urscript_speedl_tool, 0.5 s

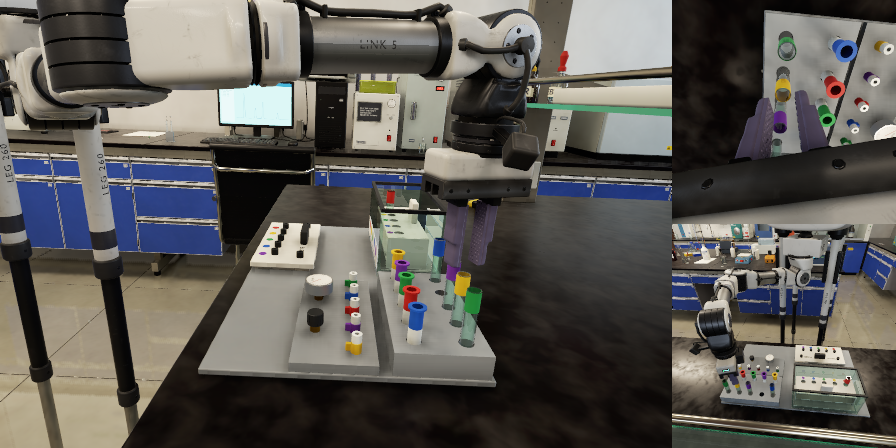R 159 172 454, 0 100 1, -96 0 -30, 22. Base. Camera 302, 1 30 95, 100 -4 0

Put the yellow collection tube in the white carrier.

speedl(in_tool([0.000, 0.001, 0.004, 0.00, 0.00, 0.00]), a=5)
rq_move(203)
set_base([0.000, 0.000, 0.000])
